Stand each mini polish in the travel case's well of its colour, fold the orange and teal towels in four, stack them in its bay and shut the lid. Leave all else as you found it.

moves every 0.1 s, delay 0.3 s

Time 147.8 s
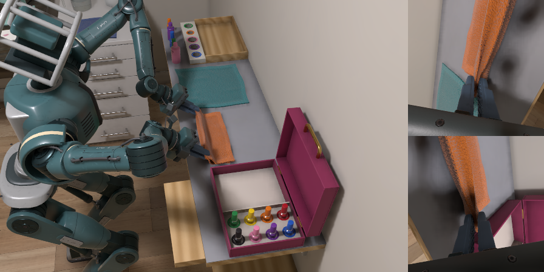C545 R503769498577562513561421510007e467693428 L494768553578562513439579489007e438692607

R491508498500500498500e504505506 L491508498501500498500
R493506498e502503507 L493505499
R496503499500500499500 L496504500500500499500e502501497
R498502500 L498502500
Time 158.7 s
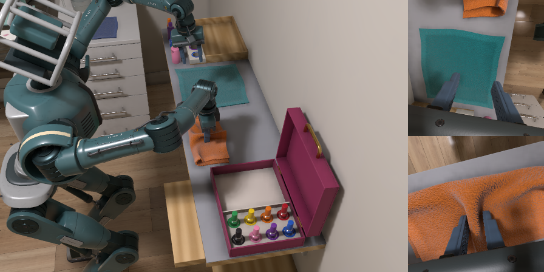C545 R503778526500600500483500599023e475705459 L491735584514599502401514501050e419685621

hold
hold
R500504500499500500492
hold
R500504499500500500494
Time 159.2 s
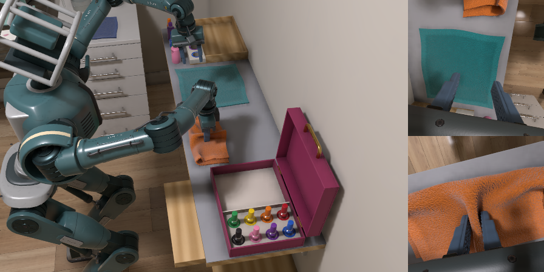C545 R503778526500600500483500599017e475705459 L491735584514599502401514501050e419685621

R500504499500500501494
R500504499500500501495
R500504499499500500495
R500504499499500500495
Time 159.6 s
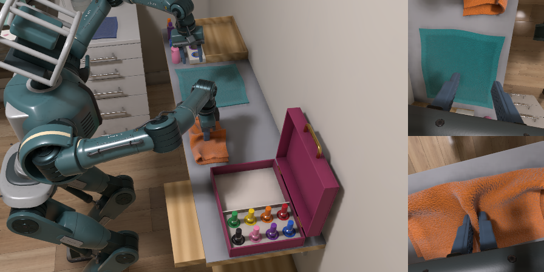C545 R503777527501600500483500599010e475705459 L491735584514599502401514501050e419685621

hold
R500504499500500500500
hold
hold
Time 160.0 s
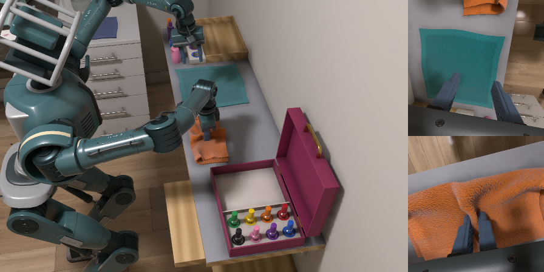C545 R503777526500600500483500599010e475705459 L491735584514599502401514501050e419685621

R500502499
R500500499
R500496499
R500492499
R500489500
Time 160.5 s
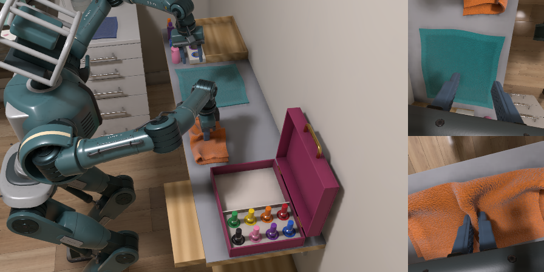C545 R503777526500600500483500599009e475705459 L491735584514599502401514501050e419685621

R500487500
R500486500
R500487500
R500488500
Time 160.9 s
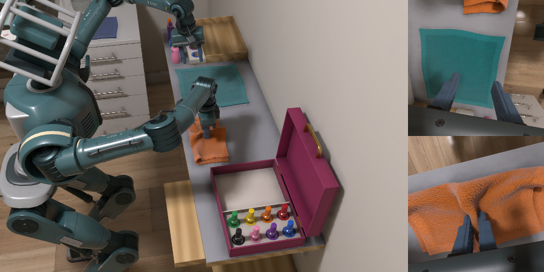C545 R503774526500600500483500599009e474703458 L491735584514599502401514501050e419685621

R500489500
R500492500
R500495500
R500497500
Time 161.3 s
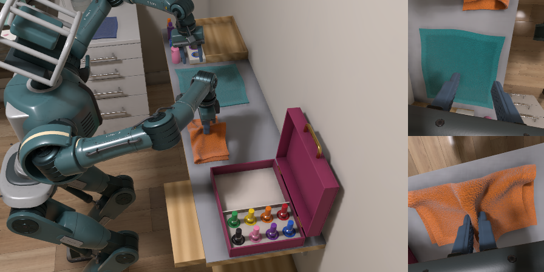C545 R503768526500600500483500599009e474701458 L491735584514599502401514501050e419685621

hold
hold
hold
R500497500
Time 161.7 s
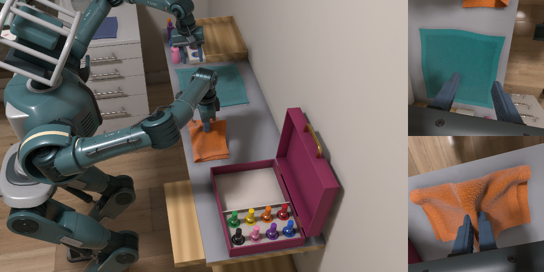C545 R503766526500600500483500599009e473700458 L491735584514599502401514501050e419685621

R500492500500501500500
R500485500500503500500
R501480499500504500500
R502475499500504500500
R502471499500505500500
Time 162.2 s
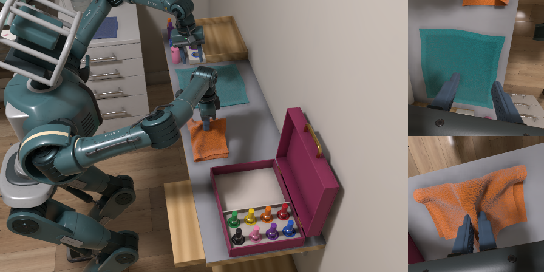C545 R503764526500600500485500599009e473699458 L491735584514599502401514501050e419685621

R502470498500505500500e494484502
R504470496500505500500
R505473494500507499500
R507478493501510498500
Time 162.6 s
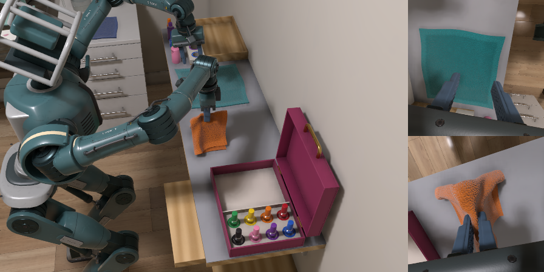C545 R503752526500600500491500600009e472695458 L491735584514599502401514501050e419685621

R508482493501512498500
R508485493502513497500
R509488492502514496500
R510489490502514496500
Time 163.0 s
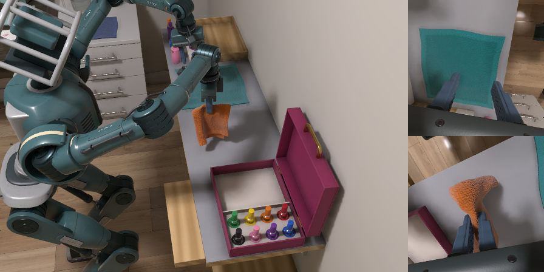C545 R506741523502600501504499600009e469689457 L491735584514599502401514501050e419685621

R510489489502514496500
R511491488502513496500
R512491486502513496500
R513492484502514496500
